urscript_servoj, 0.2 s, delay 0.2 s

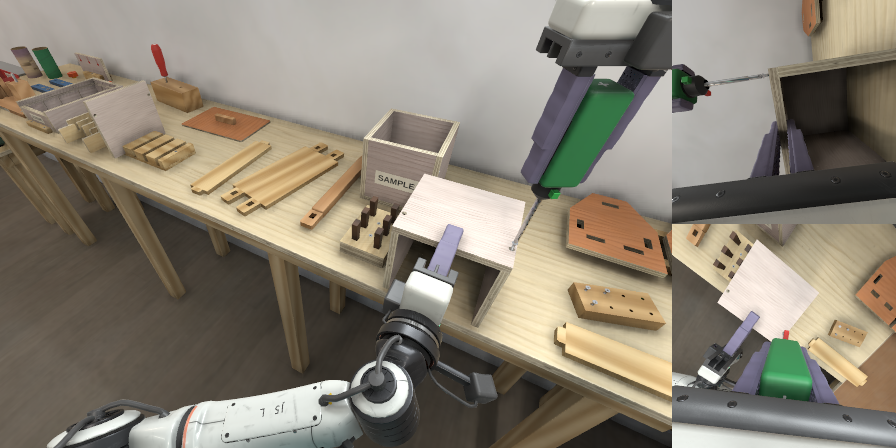R joints 130 44 -111 90 118 -98 43, 463 -251 293, 1 0 -100, 1 -100 0, 42. L joints 34 4 -77 103 -45 -57 -18, 490 -173 151, 87 -48 0, 0 0 -100, 12. Torso joints 373. Base. Head 0 43. Camera 151 1 498, 73 0 -68, 0 -100 0
servoj([2.2761, 0.7607, -1.9323, 1.5696, 2.0598, -1.7130, 0.7445]) # right
rq_move(172) # right
servoj([0.5859, 0.0702, -1.3427, 1.7978, -0.7888, -0.9879, -0.3089]) # left
rq_move(232) # left
set_torso([0.373])
set_base([0.000, 0.000, 0.0000])
set_head([0.0006, 0.7513])

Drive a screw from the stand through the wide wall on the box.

servoj([2.2578, 0.7655, -1.9432, 1.5776, 2.0507, -1.6936, 0.7465]) # right
rq_move(192) # right
servoj([0.5878, 0.0704, -1.3427, 1.7970, -0.7652, -0.9916, -0.3206]) # left
rq_move(255) # left
set_torso([0.372])
set_base([0.000, 0.000, 0.0001])
set_head([0.0032, 0.7508])
